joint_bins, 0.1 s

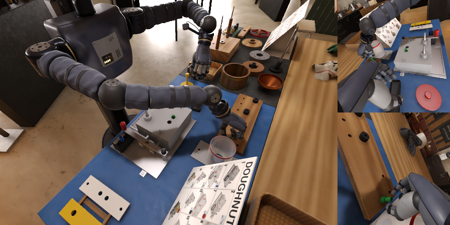R joints 85 -2 -99 45 66 -49 21, 727 44 64, 14 -22 -96, 84 55 0, 13, tips 15 27 124, 15 66 125, 7 44 74, -10 40 66, -22 39 60. L joints 88 72 -86 115 113 -57 -7, 440 205 168, -24 -20 -95, -64 77 0, 43, tips 15 -18 124, 21 -76 125, 4 -76 125, -13 -76 122, -28 -79 110. Torso joints 622. Base. Camera 762 -371 625, -43 50 -75, 80 60 -5

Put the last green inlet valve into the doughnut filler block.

127 128 129 127 128 129 127 35 128 128 128 128 128 128 128 128 128 128 128 128 128 128 128 128 128 128 128 128 128 128 115 128 128 128 128 128 128 128 128 128 128 128 128 128 128 128 129 128 128 128
